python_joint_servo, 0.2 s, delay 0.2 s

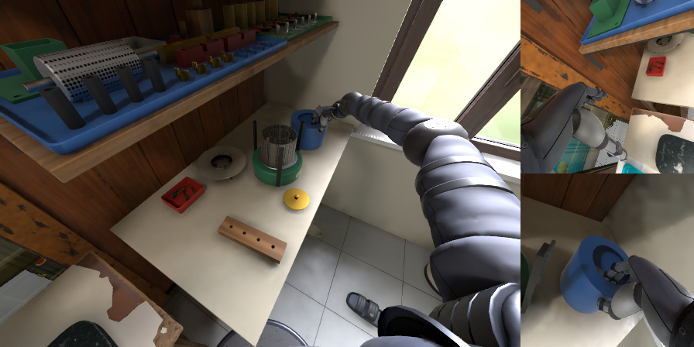R joints 89 38 -110 37 111 -31 -7, 779 -435 131, 17 0 -99, 99 1 17, 22, tips 15 29 124, 24 67 125, 7 65 125, -10 42 57, -22 41 52. L joints 125 94 -63 124 105 -110 33, 301 399 432, 0 0 -100, -100 0 0, 96, tips 15 12 123, 21 -106 124, 4 -106 125, -13 -107 122, -28 -104 102. Torso joints 679. Base. Head -13 46. Camera 130 -19 592, 68 -16 -72, -23 -97 0
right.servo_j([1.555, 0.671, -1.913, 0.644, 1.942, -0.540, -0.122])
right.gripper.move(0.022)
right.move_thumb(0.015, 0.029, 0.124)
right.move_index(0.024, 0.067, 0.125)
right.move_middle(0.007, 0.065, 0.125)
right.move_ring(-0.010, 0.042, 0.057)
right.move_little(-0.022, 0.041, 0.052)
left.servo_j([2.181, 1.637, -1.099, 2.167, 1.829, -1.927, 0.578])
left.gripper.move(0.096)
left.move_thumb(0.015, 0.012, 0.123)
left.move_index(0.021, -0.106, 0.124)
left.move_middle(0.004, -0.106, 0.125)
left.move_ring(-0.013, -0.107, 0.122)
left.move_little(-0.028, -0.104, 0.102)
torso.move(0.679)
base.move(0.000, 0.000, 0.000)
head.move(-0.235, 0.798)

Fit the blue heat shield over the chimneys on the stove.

right.servo_j([1.712, 0.696, -1.893, 0.645, 2.001, -0.716, -0.248])
right.gripper.move(0.007)
right.move_thumb(0.016, 0.040, 0.121)
right.move_index(0.023, 0.060, 0.123)
right.move_middle(0.006, 0.061, 0.123)
right.move_ring(-0.010, 0.042, 0.056)
right.move_little(-0.022, 0.042, 0.051)
left.servo_j([2.173, 1.639, -1.092, 2.167, 1.830, -1.926, 0.576])
head.move(-0.233, 0.798)
